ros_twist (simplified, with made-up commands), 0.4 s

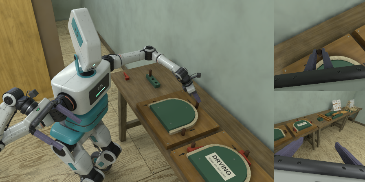R 242 -387 403, 86 11 -50, 8 -99 -8, 128. L 635 426 113, 49 28 -83, 49 -87 0, 20. Base. Camera 744 -891 1157, -31 72 -62, 91 41 3

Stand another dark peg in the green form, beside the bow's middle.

right_twist: {linear: {x: 0.000, y: 0.000, z: 0.000}, angular: {x: 0.00, y: 0.00, z: 0.00}}
right_gripper: {position: 0.128}
left_twist: {linear: {x: -0.001, y: 0.000, z: -0.055}, angular: {x: 0.00, y: 0.00, z: 0.00}}
left_gripper: {position: 0.000}
cmd_vel: {linear: {x: 0.000, y: 0.000}, angular: {z: 0.000}}
